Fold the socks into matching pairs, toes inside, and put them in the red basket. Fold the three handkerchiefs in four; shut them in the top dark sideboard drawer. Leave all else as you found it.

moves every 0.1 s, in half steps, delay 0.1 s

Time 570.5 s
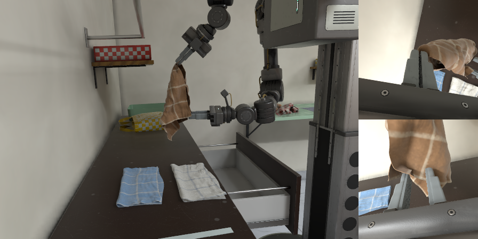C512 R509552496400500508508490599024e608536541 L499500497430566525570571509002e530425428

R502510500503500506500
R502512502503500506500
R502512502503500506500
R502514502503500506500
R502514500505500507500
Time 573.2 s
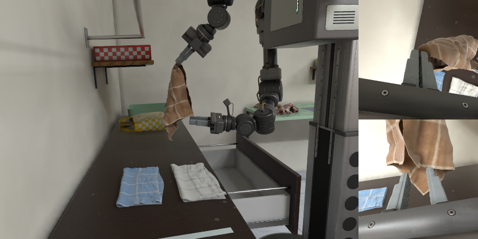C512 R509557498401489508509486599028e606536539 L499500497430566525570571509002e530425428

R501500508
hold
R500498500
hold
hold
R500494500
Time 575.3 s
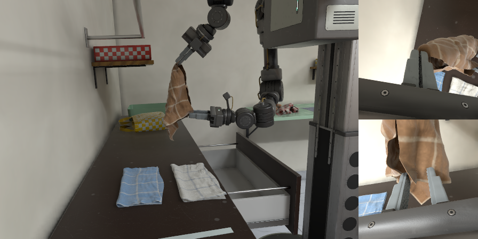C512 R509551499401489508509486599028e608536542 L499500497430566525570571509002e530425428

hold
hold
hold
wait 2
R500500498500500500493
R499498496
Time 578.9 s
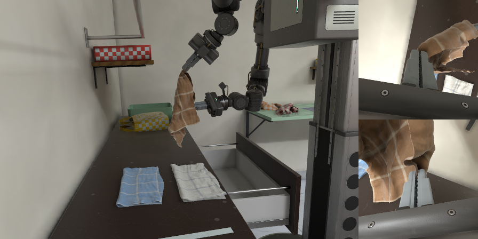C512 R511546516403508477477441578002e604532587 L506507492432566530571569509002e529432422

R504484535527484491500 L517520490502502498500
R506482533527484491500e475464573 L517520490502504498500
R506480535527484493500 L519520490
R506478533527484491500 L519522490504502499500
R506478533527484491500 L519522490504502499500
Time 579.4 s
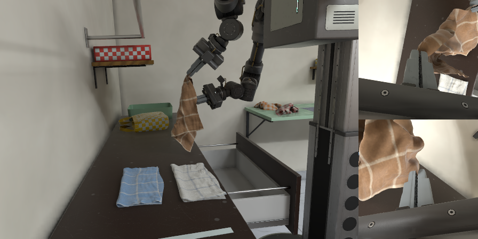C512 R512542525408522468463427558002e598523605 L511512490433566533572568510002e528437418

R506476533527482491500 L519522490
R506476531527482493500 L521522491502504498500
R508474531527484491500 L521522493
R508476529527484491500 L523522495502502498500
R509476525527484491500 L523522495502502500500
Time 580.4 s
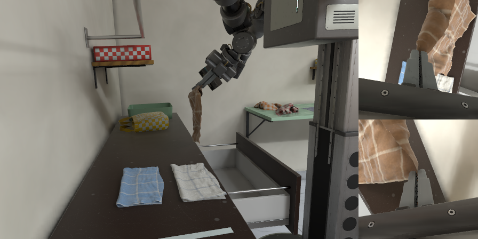C512 R517530539424552461442419506002e584496631 L522523487435566538573567510002e529449418

R514478516523486493500 L522518499e498508534
R510482513517490494500 L516512500500502500500e498500528
R505492509 L508508499
hold
hold
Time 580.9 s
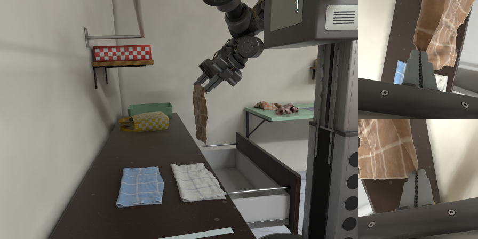C512 R519526542429559462439421492002e578485636 L526526487435566539574567509002e528450423

hold
hold
hold
R500500500502500500500
hold
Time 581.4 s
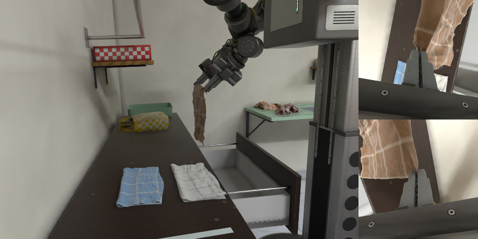C512 R519526542429559462439421492002e578485636 L526526487435566539574567509002e528450423

hold
hold
hold
hold
hold
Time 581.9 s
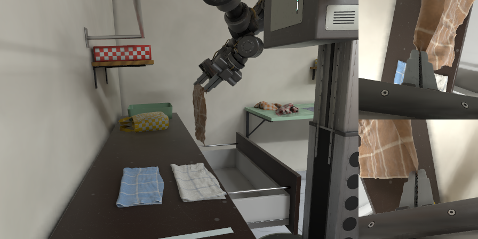C512 R519526542429559463439421492002e578485636 L526526487435566539574567509002e528450423

hold
hold
hold
hold
R508510499499498496500 L510510501499498496500e498490532
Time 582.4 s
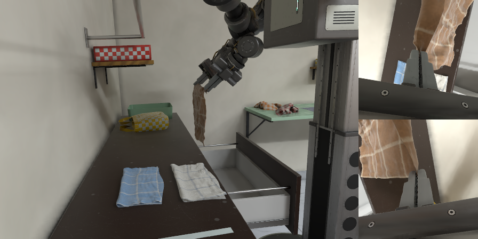C512 R519526542429559463439421492002e578485636 L526526487435566539574567509002e528450423

R518522500499496492500 L518522502497496492500e498478560
R530536506498494488500 L528536504494494487500e501476585
R537546507496494483500 L535546507492494485500e506496581
R535552507496494483500 L535552507494494487500e506522561
R530554504498494486500 L528556502495494489500
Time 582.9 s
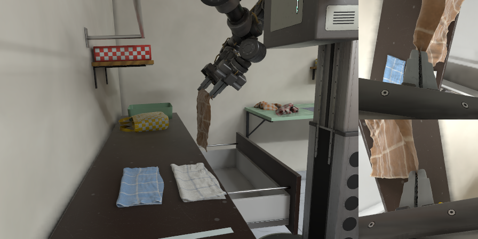C512 R525535543437565458432428491002e579481638 L533535488440573533579560510002e529449439

R516556500499496490500 L514558498495496493500e505562491
R502560496 L502560496
R487556494500500500500 L486556496498498500500
R472550494499500504500 L472548494499498504500
R458542495499500506500 L460542495499500506500
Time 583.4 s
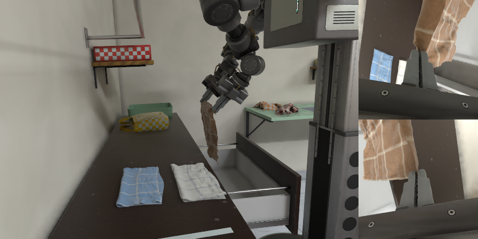C512 R525549542440567457429430490002e580486636 L532549488441575529580559511002e530463431

R450538496499500506500 L450536494499502506500e502508436
R446532493499500506500 L444530493499502508500e503506446
R445530491 L445528491501502510500e503504464
R444526493499500504500 L445526491500500512500e502504484
R446528493499502504500 L444524493500500512500e501504492
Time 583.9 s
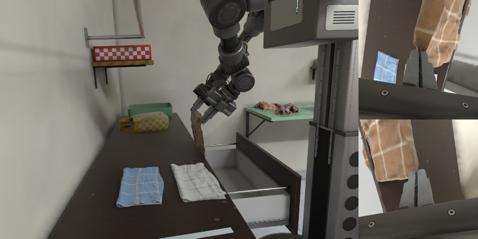C512 R513557541437564456432427491002e576491632 L520557486437572529577564510002e531465421

R446526495501502504500 L444522495499500510500e503508494
R444526493501502504500 L444524493499502510500e505516495
R444524493 L445526491499500510500e505518493
R445526491502502502500 L443526491499500510500e507524491
R442524493502502502500 L443522491499500510500e509528489
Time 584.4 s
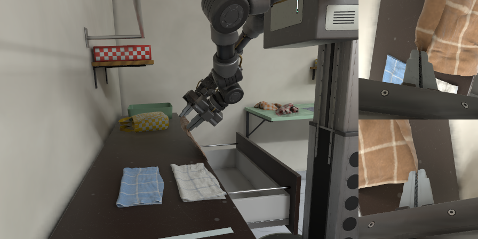C512 R498564539434562458435425491002e569498624 L505564484430566528570571509002e532469419

R444522493501502504500 L444520493499500510500e512530487
R442518493503502504500 L444518493499500508500e512530487
R445516491504502502500 L442516493499500508500e511528489
R442514493502504502500 L441514490499500506500e512528487
R440512492502504502500 L441512490501500506500e514530488
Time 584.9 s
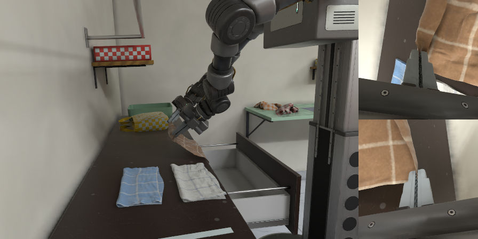C512 R485568537432561460436423491002e563501617 L492568483426562527566575508002e535476416

R440512492 L441512490501500506500e516532488
R440508492502502502500 L442510493499500506500e515530494
R450506494 L450506494e510524499
R464504495502502500500 L465504493499500504500e508516497
R482500498502502500500 L480500495e504510499
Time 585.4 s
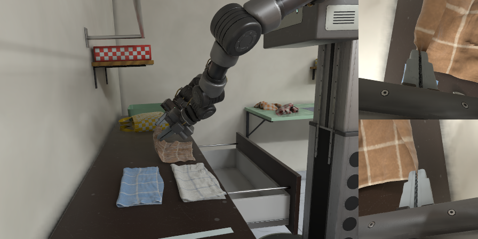C512 R471571535430561462437423491002e556503609 L478571481424559527563577508002e538483415

R494498499
hold
hold
hold
hold
R510498501 L504502501
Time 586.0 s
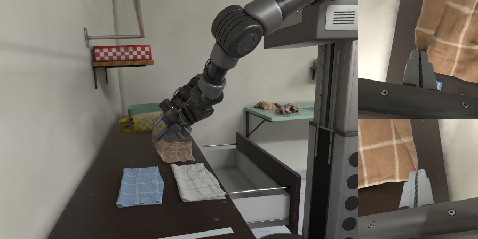C512 R469571535430561463437422491002e555504607 L477571480423558527562578508002e538484414

R522496501 L510502499500502498500e505508491
R538496501500502500500 L516504500e510514483
R546496502500502498500 L522506499500502498500e510516485
R550496500500502498500 L524510501500502498500e512518487
R548498502500502498500 L524512499500502498500e514518486
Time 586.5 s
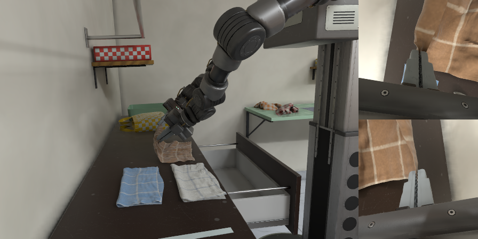C512 R477570535430562463437423492002e559504612 L480572480424559528563577508002e540487411

R546508502500504498500 L528518502500504498500e518526484
R546516502501504496500 L530520502500504498500e520530482
R546524500501504496500 L532526502501504496500e524534485
R542530501501504496500 L532526502501504496500e519528490
R542536501 L534530504501504496500
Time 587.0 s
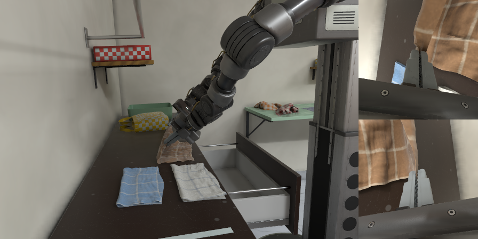C512 R487573536431563465435425493002e564505614 L486576481426561530565576506002e544492408

R540534503500504498500 L532528504500504498500e519526496
R538536503500504498500 L530528504500504498500e525530493
R536536501500504498500 L528528502500504498500
R536536501500504498500 L528528500500504498500
R538534501501504496500 L528526502500504498500
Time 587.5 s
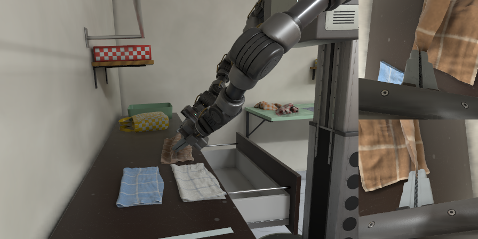C512 R497582536431565468433426495002e570510613 L494584482429562533567574504002e549499407

R540532501e517512496 L532524502500502498500
R542530501 L534522504501500496500e519522496
R534522502500500498500 L530518502e523524493
R526514501 L522512501e521520493
R514506500 L514508500
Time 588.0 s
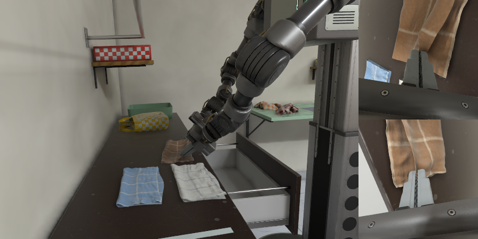C512 R507589537432566469431428496002e575513612 L501589482431564534569572503002e553504407

hold
hold
hold
R500500500
R502500500
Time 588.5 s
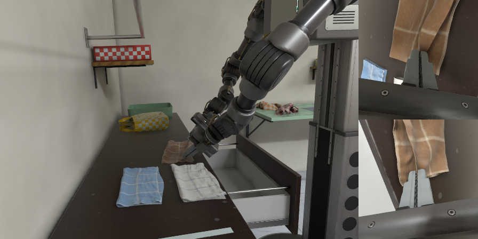C512 R508590537432567469431428496002e575513612 L503590482431564534569572503002e555505406

hold
L500498502501502496500
L498496502499502490500
R502500500500502498500 L496494499500502482500
L496492498501500474500
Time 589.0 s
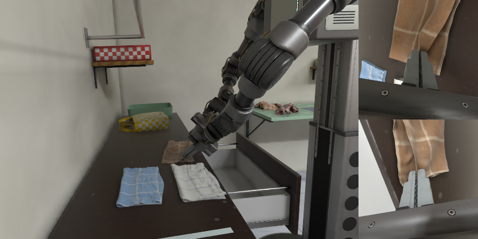C512 R509590537432567469431428496002e576513612 L503590482434567535572569503002e554504406

R502500500498502500500 L496492498502502468500
R502502500 L498494500500502466500
R504502501500502500500 L500496500500502466500
L500498500500500466500
R504500501500502500500 L500502500500500466500
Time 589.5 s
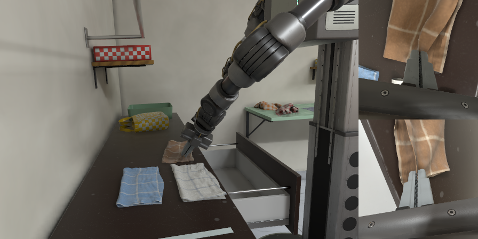C512 R509590537432567470430428498002e576513611 L502589482457583536589545503002e549498404

L502504500500502466500
R502500500500502500500 L502502498500502466500
R502500500 L502502500501500464500
R502502500500502500500 L502502500500500468500
R502502500 L502500500499500476500
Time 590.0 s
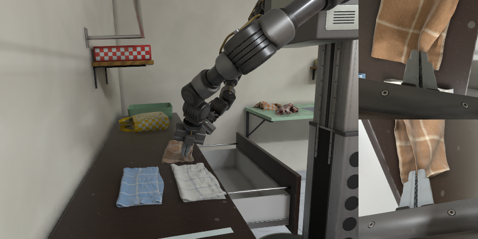C512 R510590537432567471430428499002e577514611 L503589482483591537598518502002e545494412

L502500500500500484500
hold
hold
hold
R500498500500500500512 L500500500500500500540
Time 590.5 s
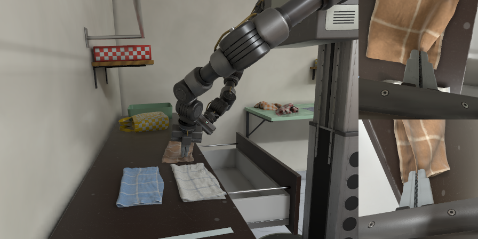C512 R510591537431567471430428499002e577514611 L503589482489592537599511502002e544493415

hold
hold
hold
hold
hold
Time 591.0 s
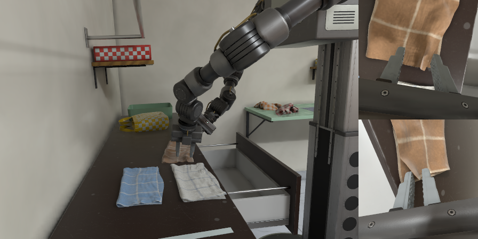C512 R510590537431567471430428499014e577514611 L503589482489592537599510502042e544493415

hold
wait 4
R508498503 L502494498
R517494506 L502486496
R527488507 L503476494500500502500e493484479
R529480508 L503470492e493480473
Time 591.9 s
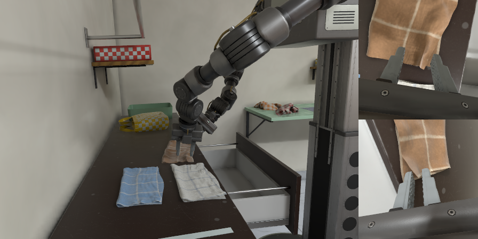C512 R512590538431567471430428499014e578514612 L503588482489592537599511502042e543493414

R529476510 L503466488499500504500e494480467
R525472511 L504464486501500506500e499482464
R521470509 L502462482501500508500
R519468508 L502462482501500506500
R513472506 L502468482499500506500
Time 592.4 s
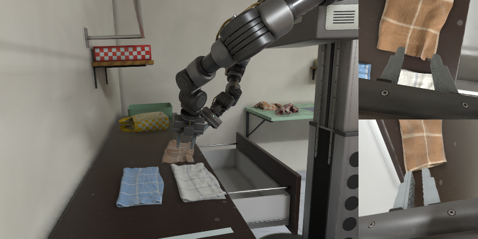C512 R518583540432567471430428499014e581511617 L504579479485592537599515503042e542488406

R507476505 L502474486
R501486504 L501486492
hold
hold
hold
R499498496499504494540 L500498498500494500528
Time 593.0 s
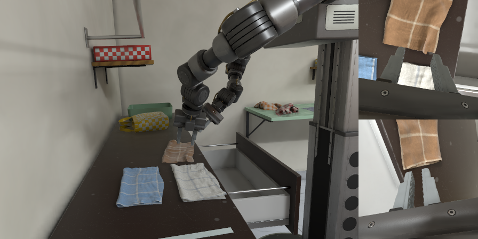C512 R520579541431567471430428499014e582509620 L504575476483591537598518502042e543485401

R495496495496510487540 L501496494500488498500
R489492493492518481540 L502494488501480496500
R487494490491522475540 L502492482501476496500
R484492486490524470527 L503492480501472496500
R486492486490524470500 L503492480499472494500
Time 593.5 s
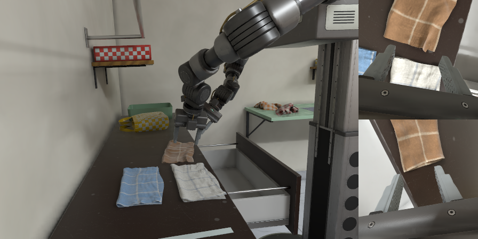C512 R518578540437574475423437510058e579508619 L504574474480592535598516514070e544486399

R486494486490524470500 L505492480499472494500
R486496484490524468500 L505490480501472494500
R488498484490524468500 L505492478501470496500
R488498484490524468500 L503494476501470496500
R490500483490524468500e447506457 L503494476499472494500
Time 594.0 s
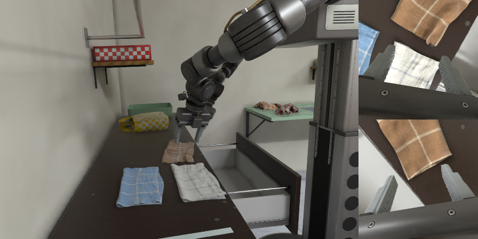C512 R514577535454586479414462534070e566507613 L505571469476593529591511541070e546487394

R488500480490524468500 L503494476499472494500e501496490
R489500478490524468500 L503492478499472494500e501494490
R489500478490526468500 L503494476501472496500e503498488
R491500479490526468500 L505494476501472496500
R491500477492524471500 L507496475501472494500
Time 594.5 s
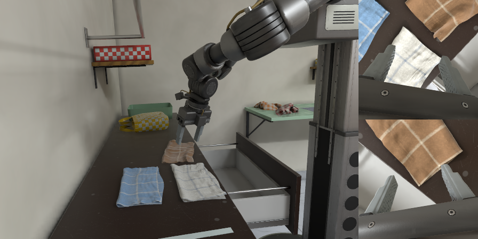C512 R511577531473594479417489554070e555508602 L506570463474594523579507561070e547487391

R489500474492524471500 L506494472499472494500
R489500474490524470500e461488461 L505496474499472494500
R489500474492526471500e458480468 L503496474499470494500
R489500476493526473500e455474470 L506496472501470494500
R487502474500530482500e458478466 L506496472501466494500
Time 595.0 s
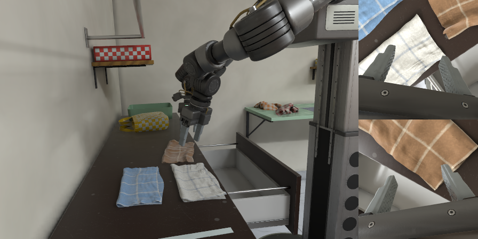C512 R508577524492596475431513571070e545505592 L507569456474595516561504579070e548487389

R483504476507534489500e462480463 L506496470499464494500
R483506474511536493500e463484455 L506498470499462494500
R483510476513536494500e464484451 L506498469499462494500
R485512474513538494500e465484445 L508498469499462492500
R486514470513538494500e465482439 L508498467499462492500
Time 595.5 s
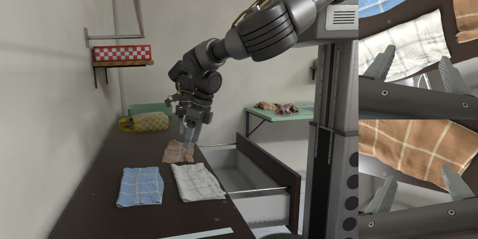C512 R504579518495598483456513589070e535501581 L509568449475597507534501594070e549488388

R486516470513536494500e470484436 L506498467501462492500e497488494
R484518470513536494500e477492429 L507498465501462494500e493480491
R484520468511536493500e485498426 L507496465499462494500e493480493
R488520468511536493500 L508498467499462492500e493482495
R489516472511530495500 L507498473499468494500e493482495
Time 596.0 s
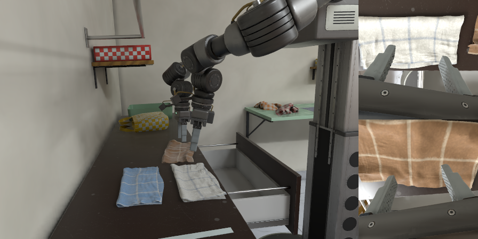C512 R500583510497600495487505599070e530499563 L510567440480598500501500600070e548484386

R492512481509522495500 L505500480501476496500e495484495
R495506489504512499500 L503498490500488498500
L501500496
L500500500
hold
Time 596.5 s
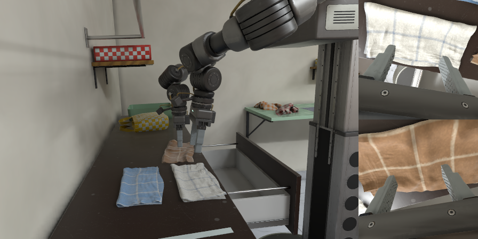C512 R499585507499600500501500600070e530498556 L511567437483599498487500599070e547482386

hold
R500506502
R499514504500502500500
R499522506
R499528504500504500500
